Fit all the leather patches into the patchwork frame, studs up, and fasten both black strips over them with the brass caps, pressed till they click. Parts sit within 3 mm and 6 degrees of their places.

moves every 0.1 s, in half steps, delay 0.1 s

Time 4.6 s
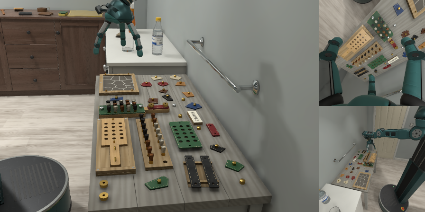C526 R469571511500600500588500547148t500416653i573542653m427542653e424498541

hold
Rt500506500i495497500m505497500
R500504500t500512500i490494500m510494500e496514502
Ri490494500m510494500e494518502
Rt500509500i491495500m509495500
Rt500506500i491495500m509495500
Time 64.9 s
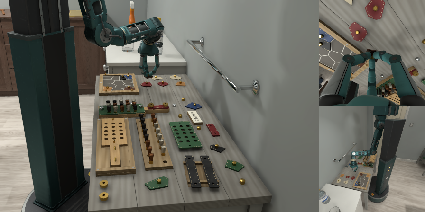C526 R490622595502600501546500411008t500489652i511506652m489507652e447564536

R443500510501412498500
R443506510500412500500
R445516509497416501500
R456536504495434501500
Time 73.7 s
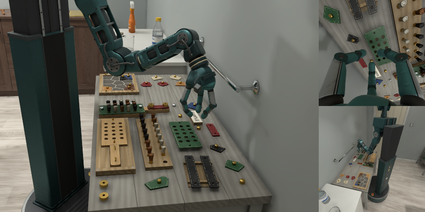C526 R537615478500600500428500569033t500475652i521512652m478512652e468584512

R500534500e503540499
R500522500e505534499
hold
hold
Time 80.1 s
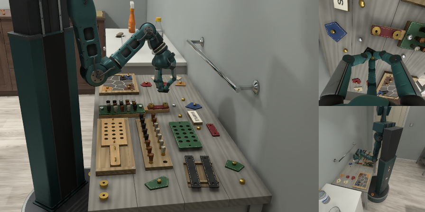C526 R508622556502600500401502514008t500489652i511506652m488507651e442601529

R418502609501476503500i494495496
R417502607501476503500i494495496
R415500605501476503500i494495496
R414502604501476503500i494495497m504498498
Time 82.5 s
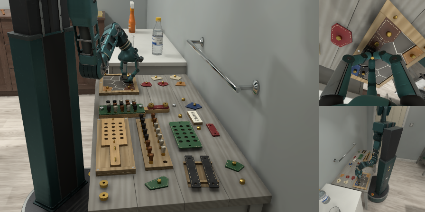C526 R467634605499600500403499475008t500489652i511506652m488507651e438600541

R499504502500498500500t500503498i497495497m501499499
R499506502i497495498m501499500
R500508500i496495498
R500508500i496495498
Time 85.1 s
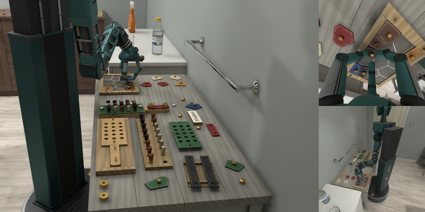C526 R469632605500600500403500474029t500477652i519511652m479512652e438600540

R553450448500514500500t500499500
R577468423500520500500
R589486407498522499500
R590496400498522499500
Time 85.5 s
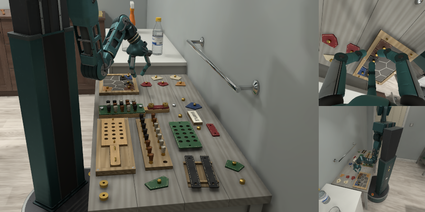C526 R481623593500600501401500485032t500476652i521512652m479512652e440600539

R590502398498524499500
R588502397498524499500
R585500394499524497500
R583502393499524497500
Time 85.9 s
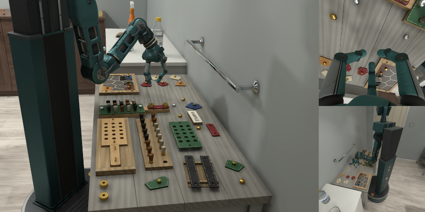C526 R500622571500600500400500502032t500476652i521512652m479512652e442600533

R580502390498522499500
R579502389499522497500
R577500388500522493500
R574502386501522491500
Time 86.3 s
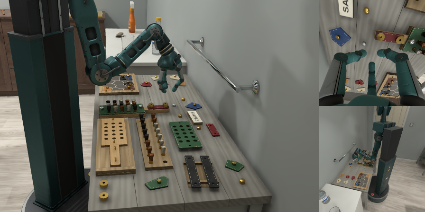C526 R517623547501600501402501519032t500476652i521512652m479512652e446600530

R570502383500520484500
R567502384499520478500
R564500382498520473500
R562500381495518469500
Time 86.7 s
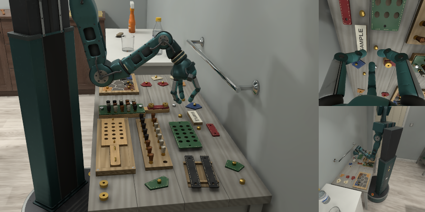C526 R532623523513599501406512533032t500476652i521512652m479512652e450600526

R558502381493518470500
R556502380491518472500
R557502378491518476500
R555502377491518480500
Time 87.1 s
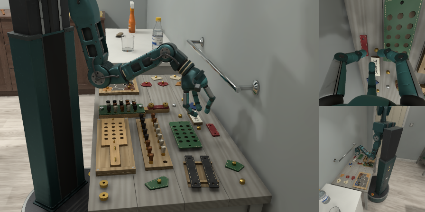C526 R544623497532595493416531544032t500476652i521512652m479512652e451600522

R554500376492518486500
R552500375491518488500
R551502377491516480500
R547506379491514476500
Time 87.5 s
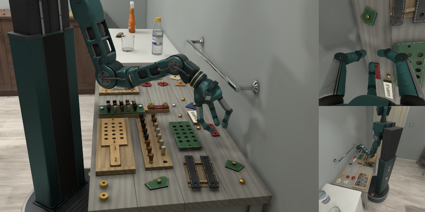C526 R555623470540590484426542552032t500476652i521512652m479512652e460597515

R543520390500512493500
R540532407511510516500
R530538439518506527500
R518536471517502529500
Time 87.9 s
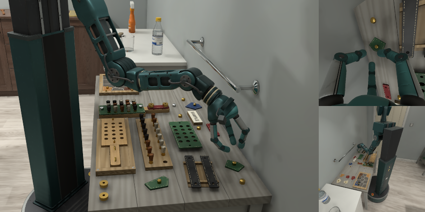C526 R563627448537591484430539560032t500476652i521512652m479512652e471590504

R505528491513500522500
R501518498507500511500
R500510500
hold
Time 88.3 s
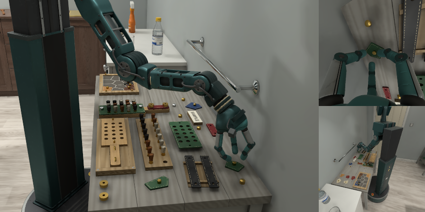C526 R564633446525597491426524562032t500476652i521512652m479512652e480582497

hold
hold
hold
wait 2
R503510499505500510500t500504500i496498500m503498500
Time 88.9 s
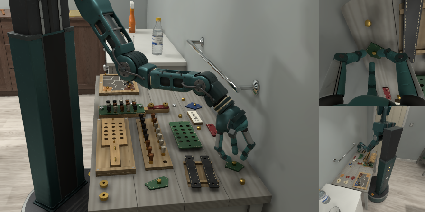C526 R564633446525596491426525562032t500476652i521512652m479512652e481582497

R504518500513500522500
R505522499514500523500t500504500
R503524499513500522500t500504500i496498500m503498500
R498518499t500504500i496498500m503498500
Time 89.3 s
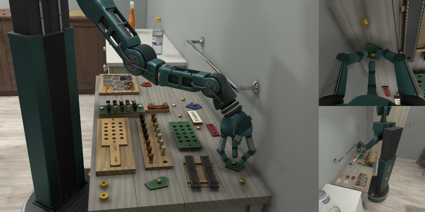C526 R565638447512599499423510564025t500480652i518510652m481511652e487575493

R500508500502500504500t500504500
Rt500504500i496498500m503498500
R500502500t500504501i497498501m503498501
Rt500504500i497498500
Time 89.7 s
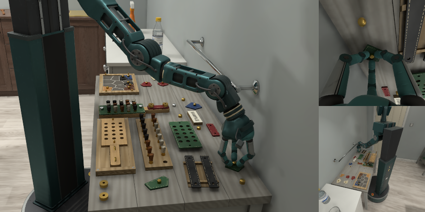C526 R565639447508600501423505564014t500485652i513507652m485509652e491570490

Rt500505500i496498500m504498500
R496502500501500503500i496498500m505497500
R491502499500502504500t500500499i501500500m505497500
R483504497498502508500t500502499i499500499m501499499
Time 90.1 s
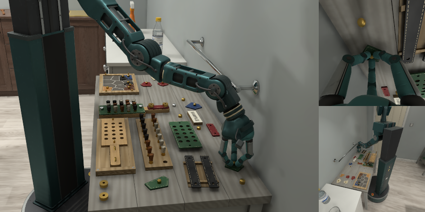C526 R564639446507600501424504564009t500487653i511506653m488507653e491570490

R478504498498502511500t500506497i494497496m505497496
R480504498499502509500t500510496i489494494m508495494
R488504497499502506500t500511495i487492493m512493493
hold
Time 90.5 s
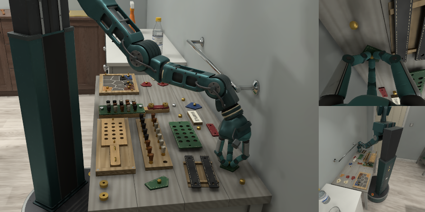C526 R560639446501600500424501565007t500489652i510506652m489506652e491571491

hold
R497502501
hold
hold
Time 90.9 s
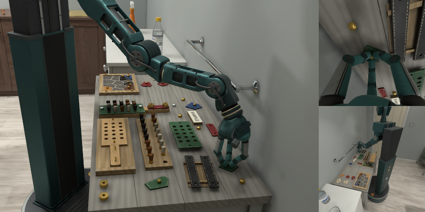C526 R560639446500600500424501565007t500489652i510506652m489506652e490571491

Rt500508496i491494495m508495495
R500500500t500503499i497498499m503498499
Rt500499500i501500500m499500500
R500498500t500499500i501501500m499501500
Rt500498500i502501500m498501500
Rt500498500m498501500
Rt500494500i505503500m496503500
hold
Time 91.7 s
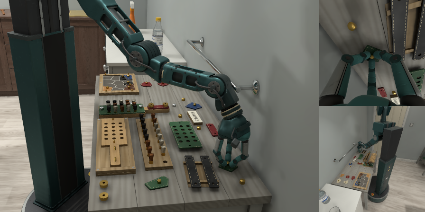C526 R560639446500600500424500565012t500486653i512507652m487507652e490571491

hold
hold
R500504500t500504500i497499500m502499500
R500506500t500506500i496498500m504498500
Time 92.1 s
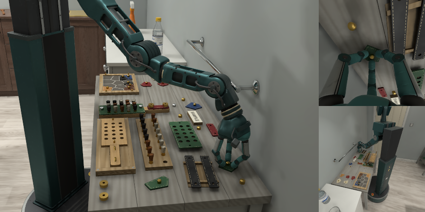C526 R560639446500600500424500565021t500481653i516510652m484510652e490571491

R500506500
Rt500506500i496498500m504498500
R499504502t500505500i496498500m504498500
Rt500505500i496498500m504498500
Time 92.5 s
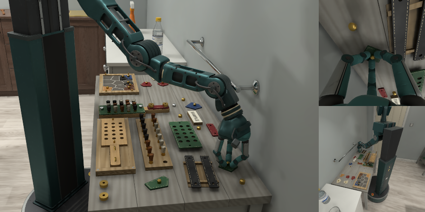C526 R560639446501600499424501565012t500487653i513507652m487508652e491571491

Rt500501499i499499499m501499499
Rt500504497i494497496m506497496
Rt500508495i490494494m510494494
Rt500510495i487493493m512493493
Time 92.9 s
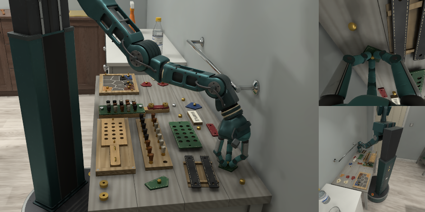C526 R560639446500600500424501565008t500490652i511507652m488507652e490571491

Rt500509496i489494494
R499500502t500507497i490494495m510494495
R499498502i491495495m509495495
R500492500t500506497i492495496m508495496
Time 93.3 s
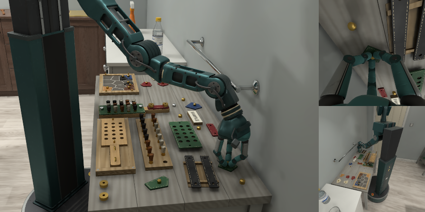C526 R560639446500600500424500565007t500490652i511506652m489507652e490571491

R500486500499500497500
R498482499495500492500
R497478501490500485500t500505497i492496496m508496496
R497470505483500474500
